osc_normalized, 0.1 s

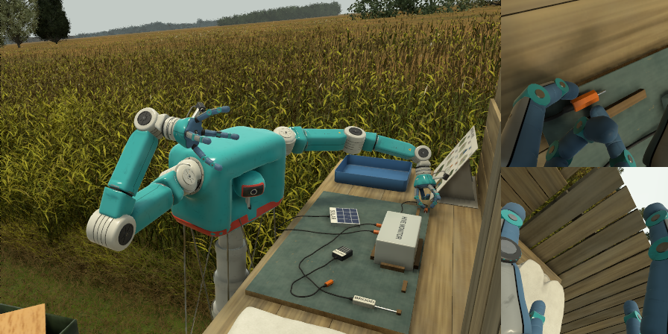R 316 -372 498, 97 23 -7, 24 -95 18, 126, tips 0 -73 123, 72 0 123, 0 72 123, -72 0 123. L 554 591 45, 36 -39 -85, 59 -61 53, 67, tips 0 98 106, 17 0 123, 0 17 79, -17 0 124. Base. Camera 1023 -1123 783, -60 73 -33, 77 63 0

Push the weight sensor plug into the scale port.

[0.000, 0.000, 0.000, 0.000, 0.000, 0.000, -1.00, 0.000, 0.000, 0.000, 0.000, 0.000, 0.000, 0.000, 0.000, 0.000, 0.000, 0.000, 0.000, -0.001, -0.003, -0.017, 0.000, 0.000, 0.000, -0.07, 0.000, 0.000, 0.000, 0.000, 0.000, 0.000, 0.000, 0.000, 0.000, 0.000, 0.000, 0.000, 0.000, 0.000, 0.000]
